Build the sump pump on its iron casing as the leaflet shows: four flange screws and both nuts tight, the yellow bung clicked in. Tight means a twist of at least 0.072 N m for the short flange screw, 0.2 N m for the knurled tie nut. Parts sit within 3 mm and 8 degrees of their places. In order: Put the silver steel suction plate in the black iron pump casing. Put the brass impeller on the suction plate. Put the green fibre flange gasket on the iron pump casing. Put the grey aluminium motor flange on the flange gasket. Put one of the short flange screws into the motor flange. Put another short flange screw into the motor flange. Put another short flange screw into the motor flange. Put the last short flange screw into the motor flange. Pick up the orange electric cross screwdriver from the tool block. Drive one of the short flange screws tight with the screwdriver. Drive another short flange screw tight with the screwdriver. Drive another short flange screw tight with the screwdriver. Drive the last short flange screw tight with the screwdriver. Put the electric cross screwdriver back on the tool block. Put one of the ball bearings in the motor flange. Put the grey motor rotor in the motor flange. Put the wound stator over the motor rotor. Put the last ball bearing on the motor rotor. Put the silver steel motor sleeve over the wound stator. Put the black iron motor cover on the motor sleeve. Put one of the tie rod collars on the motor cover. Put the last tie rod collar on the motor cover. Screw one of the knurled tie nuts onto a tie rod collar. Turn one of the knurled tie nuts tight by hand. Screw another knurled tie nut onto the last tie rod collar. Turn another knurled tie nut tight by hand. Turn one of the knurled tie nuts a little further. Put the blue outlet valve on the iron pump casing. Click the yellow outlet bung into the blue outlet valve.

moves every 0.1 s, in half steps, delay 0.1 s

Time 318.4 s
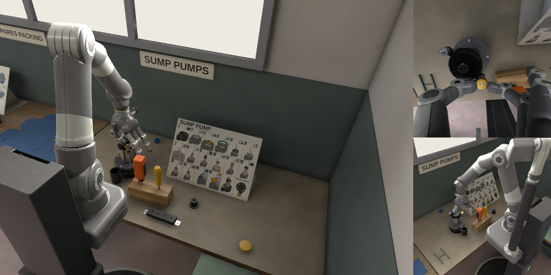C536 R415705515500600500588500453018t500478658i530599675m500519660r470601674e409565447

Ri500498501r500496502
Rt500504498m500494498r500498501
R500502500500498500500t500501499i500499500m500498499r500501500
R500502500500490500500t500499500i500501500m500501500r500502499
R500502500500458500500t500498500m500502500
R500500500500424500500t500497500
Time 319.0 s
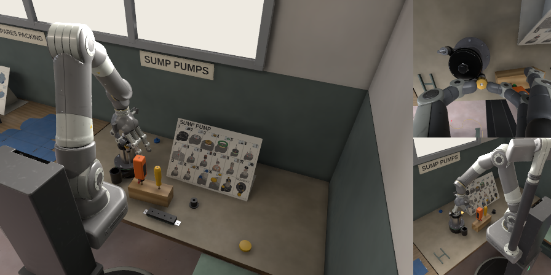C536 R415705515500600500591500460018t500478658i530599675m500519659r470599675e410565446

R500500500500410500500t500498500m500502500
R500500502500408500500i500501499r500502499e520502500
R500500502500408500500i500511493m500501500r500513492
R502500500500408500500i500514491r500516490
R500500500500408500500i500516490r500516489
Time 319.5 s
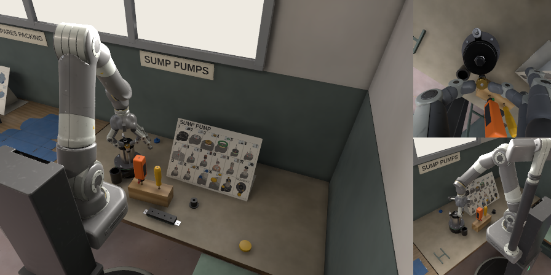C536 R415705515500600500590500544023t500476658i530605672m500521660r470606670e414566446

R498500502500408500500i500515489r500513490
R500498502500408500500i500511491r500509493
R500498500500414500500i500505495r500506495
R500500500500448500500i500505496
R500500500500482500500i500503497
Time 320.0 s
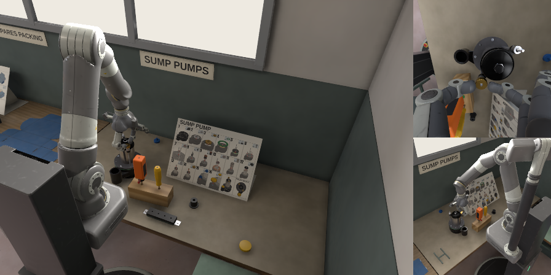C536 R415705516500600500527500596023t500475658i530619662m500522660r470623658e417566446

R500500500r500501499
Ri500505496
Rt500504500m500496500
R500500500500502500500t500505500
R500500500500510500500t500505500m500496500
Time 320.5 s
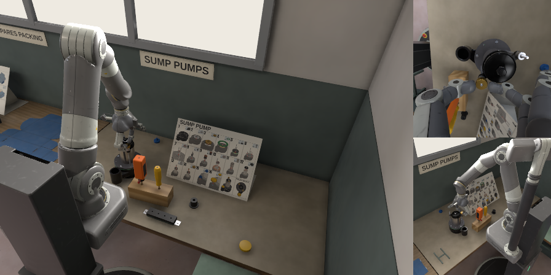C536 R415705516500600500524500597020t500477658i530622660m500520660r470624657e417566446

R500500500500542500500t500500499m500499500
R502502500500574500500t500501498i500501499m500496498r500498502
R500502500500588500500t500502498i500497502m500495497r500494505
R500500500500592500500t500503499i500496504m500495498r500493506
R500500498500594500500i500496503r500492506
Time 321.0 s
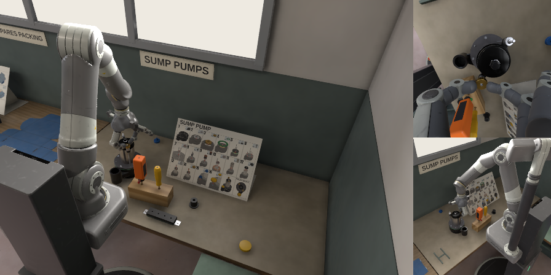C536 R415705516500600500573500568018t500477657i530619662m500519659r470621660e414566446

R500500498500592500500i500498501r500492506
R500500498500592500500t500504499i500496503m500494498r500492506
R500500498500594500500t500504498i500492505m500493497r500492505
R500502498500592500500t500505498i500492505m500492497r500492505
R498502498500586500500i500492505r500492505
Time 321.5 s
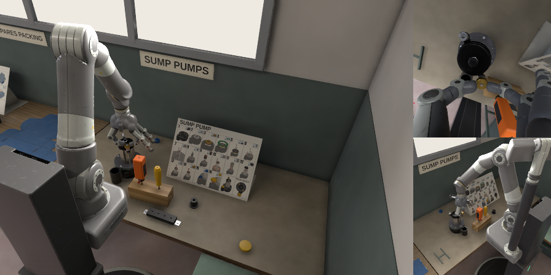C536 R415705515500600500599500484018t500478658i530611668m500519660r470609669e411565446

R498502498500552500500i500492505r500492505
R500502498500516500500i500492505r500492504
Ri500493504r500494503
hold
Rt500504498m500494497r500498501
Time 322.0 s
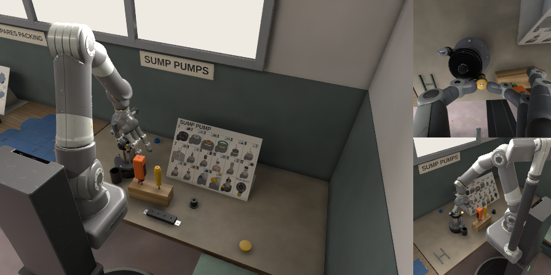C536 R415705515500600500588500453017t500478658i530600674m500519660r470598675e410565446

Rt500501499i500501499m500498499r500501500
R498502500500490500500t500499500i500502499m500501500r500502499
R500502500500458500500t500498500m500502500
R500500500500426500500t500497500m500502500
R500500502500410500500m500502500
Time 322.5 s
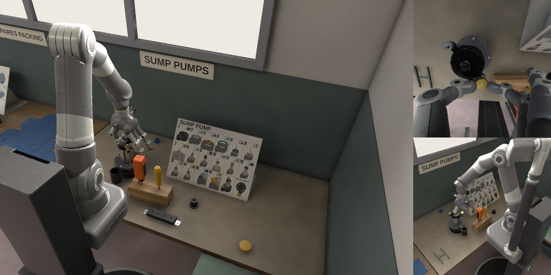C536 R415705515500600500598500482021t500476658i530601674m500520660r470599675e411565446

R500500502500406500500t500499500
R500500500500408500500i500507496r500507496
R500500500500408500500i500515490r500516490
R500500502500406500500i500515490r500518489e520500500
R500498502500408500500i500514489r500516489
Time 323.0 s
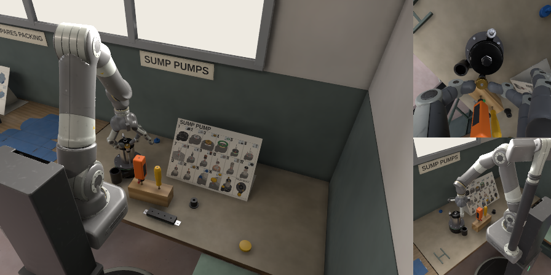C536 R415706515500600500574500567023t500475658i530613666m500521660r470613666e415566446

R500498500500408500500i500510492r500510492
R498500500500414500500i500507494r500505495
R500500500500448500500i500504497r500505496
Ri500502498
Ri500501499
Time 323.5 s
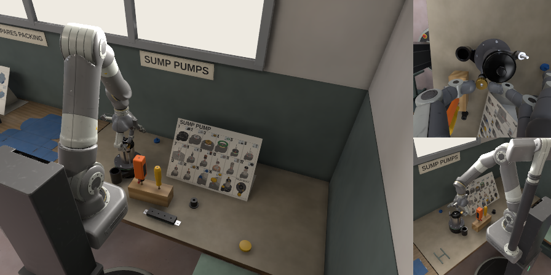C536 R415705516500600500524500597023t500475658i530624657m500521660r470621660e418566446

Rr500504496
Rt500505500m500496500
hold
R500500500500508500500t500505500m500496500r500503497
R500502500500540500500t500500499m500499500
R502502500500574500500t500501498i500498502m500496498r500502498
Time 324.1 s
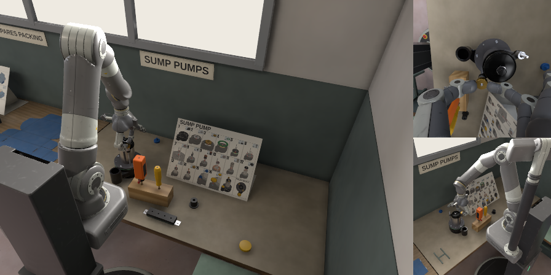C536 R415705515500600500531500595018t500478659i530624657m500520660r470621660e417566446

R502502500500590500500t500502498i500495505m500495498r500499501
R500500500500594500500i500493506r500498502
R500500498500594500500t500504499i500492506r500497502
R500500498500592500500i500493506m500494498r500495504
R500502498500592500500t500505498i500492506m500493497r500494504
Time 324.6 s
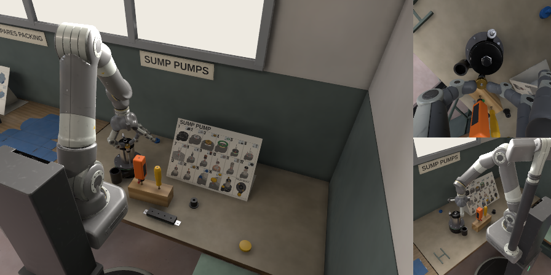C536 R415705515500600500593500537018t500478658i530616664m500519660r470617664e413565446

R500502498500592500500i500492505m500492497r500492506
R500502498500592500500i500493505r500493505
R498502498500586500500i500493504r500493504
R498502498500554500500i500493504r500497502
Ri500496502r500497502
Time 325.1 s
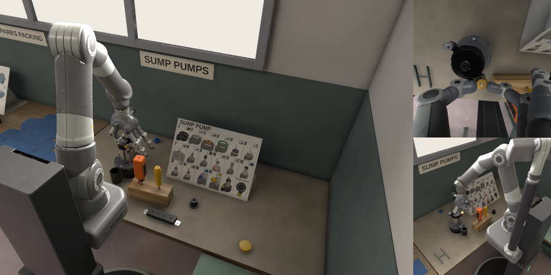C536 R415705515500600500590500456018t500478658i530605672m500519660r470606671e410565446

Ri500496502r500496502
Ri500496502r500498501
Rt500504498i500497501m500494497
Rt500501499i500501500m500498499r500502499
R498502498500490500500t500499500i500503498m500501500r500502499
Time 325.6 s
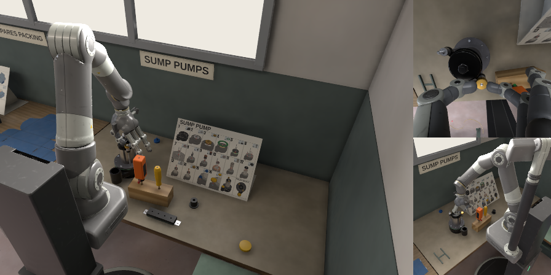C536 R415705515500600500588500453018t500478658i530599674m500519660r470604672e409565446

R500502500500458500500t500497500i500503499m500502500
R500500500500426500500m500503500
R500500502500410500500t500498500m500502500
R500500502500406500500i500503498r500503498
R500500500500408500500i500511493r500511493
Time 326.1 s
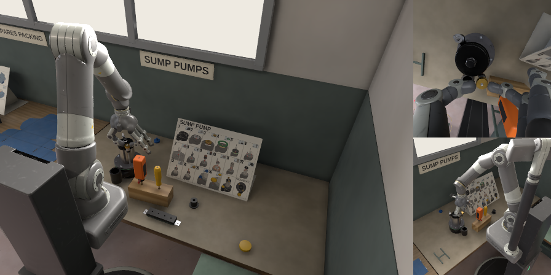C536 R415705515500600500600500509023t500475658i530603673m500521660r470606671e412565447

R500500500500408500500i500513491r500512491
R500500502500406500500i500512491r500512491
R500500502500408500500t500501500i500510492r500509492e522502500
R500500500500408500500i500509493r500506495
R500498500500414500500i500506495r500503497
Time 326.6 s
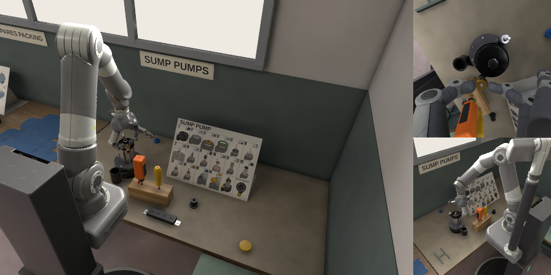C536 R415706516500600500554500584023t500475658i530620661m500521660r470621660e417566446

R500498500500448500500i500503497r500505496
R500500500
Ri500501499r500503497
Rr500501499
Rt500504500m500496500
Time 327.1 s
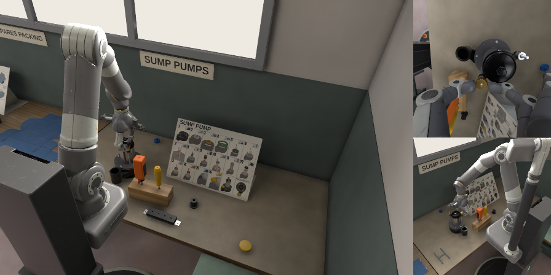C536 R415705516500600500525500597022t500476658i530624657m500521660r470625657e418566446

Rt500505500
R500500500500508500500m500496500
R502500500500540500500t500500499m500499499r500499501
R502502500500574500500t500502498i500496503m500496498r500496503
R500502500500590500500i500493506m500496498r500494505
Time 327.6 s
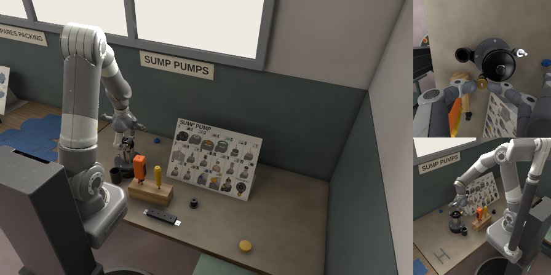C536 R415705515500600500545500589018t500478658i530624657m500519660r470625657e416566446

R500500500500592500500t500503499i500492506m500496499r500493506
R500500500500592500500i500492506r500492506
R500500500500592500500t500504498i500492506m500494498r500492506
R500500500500592500500t500505498i500492505m500493497r500492506
R500500498500594500500i500492505m500492497r500492505
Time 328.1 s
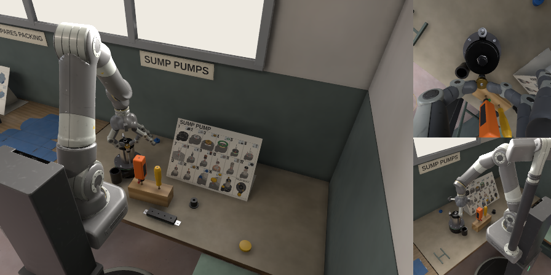C536 R415705515500600500598500520018t500478658i530613666m500519660r470613666e412565447

R500502498500594500500i500492505r500492505
R500502498500586500500i500492505r500492505
R500502498500552500500i500492504r500492504
Ri500492504r500494503
hold
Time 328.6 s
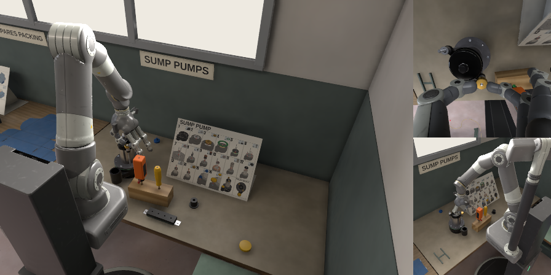C536 R415705515500600500588500453017t500478658i530600673m500519660r470601674e410565446

Ri500496502r500495502
Rt500504498i500498501m500494498r500497501
Rt500501499i500501500m500498499r500500501
R500502500500490500500t500499500i500502499m500501500r500503499
R500502500500458500500t500498500m500502500
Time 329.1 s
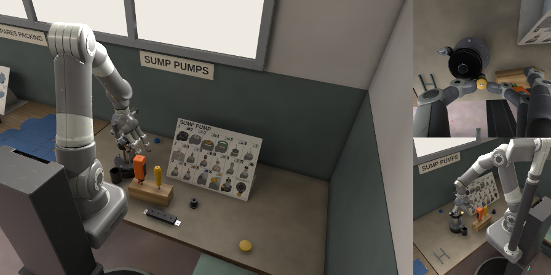C536 R415705515500600500590500456018t500478658i530597675m500519660r470599675e410565446

R500500500500426500500t500497500m500503500
R500500500500410500500
R500500502500406500500t500499500i500507497r500506496
R500500502500408500500i500515491r500515490
R500500502500408500500i500518489r500516490
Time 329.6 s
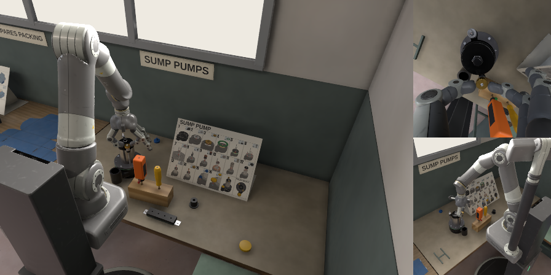C536 R415706515500600500594500535023t500475658i530604672m500522660r470605671e413565447

R500500500500406500500i500516489r500517489
R500498500500408500500i500512491r500512491
R500498500500408500500i500508494r500507494
R500500502500414500500i500505496r500504497
R500500500500448500500
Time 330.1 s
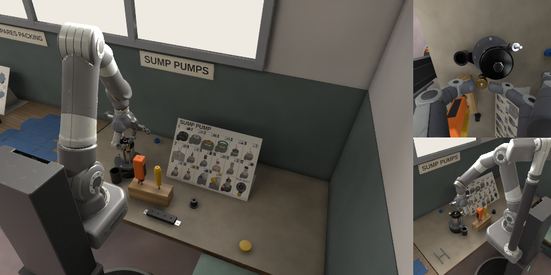C536 R415705516500600500531500595023t500475658i530624658m500522660r470623658e417566446

R500500500500484500500i500501499r500501499
hold
hold
Rt500505500m500496501
R500500500500508500500
R500500500500542500500t500505500m500495500
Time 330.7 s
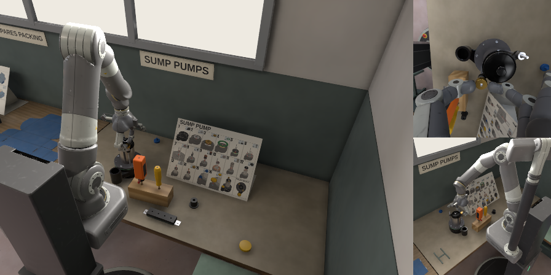C536 R415705516500600500525500597020t500477658i530625657m500520660r470624657e417566446

R500500500500576500500t500500499m500499499
R500502500500590500500t500501498i500497502m500496497r500498502
R500502500500592500500t500502498i500494505m500495497r500494505
R500500498500592500500i500493506m500495498r500493506e494500501
R500500498500592500500t500503499i500492506r500492506
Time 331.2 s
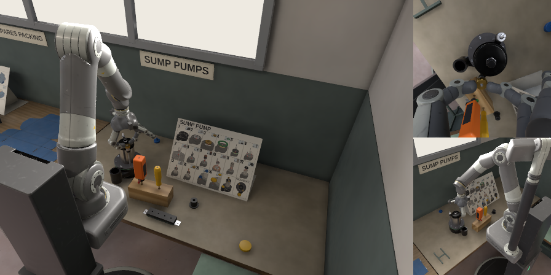C536 R415705516500600500585500553018t500478658i530621660m500519660r470621660e414565447

R500500498500592500500t500504499i500492506m500494498r500492506
R500500498500592500500t500504498i500492506m500493497r500492506
R498500498500592500500t500505498i500492505m500492497r500492505
R498502498500586500500i500492505r500492505
R498500498500552500500i500492505r500492505
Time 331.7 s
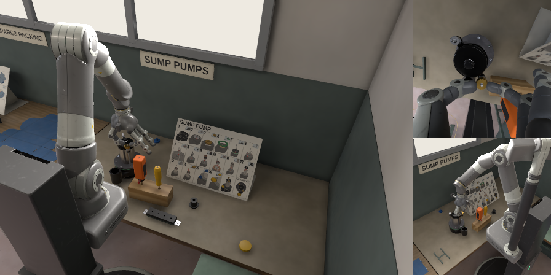C536 R415705515500600500595500467018t500478658i530608669m500519660r470608669e410565447

R498500498500518500500i500492505r500492505
Ri500493504r500492504
hold
Rt500504498i500499501m500494497r500498501
R498502498500496500500t500501499i500501499m500498499r500502499
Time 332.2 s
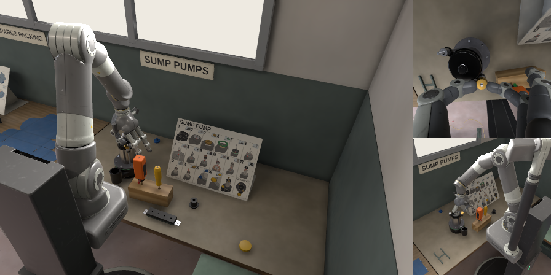C536 R415705515500600500588500452018t500478658i530599675m500519660r470598675e410565447

R498502498500488500500t500499500i500502499m500501500r500504499
R498500498500458500500t500497500m500502500r500503499
R500500500500424500500m500503500
R502500502500410500500
R502500502500408500500i500509495r500509494
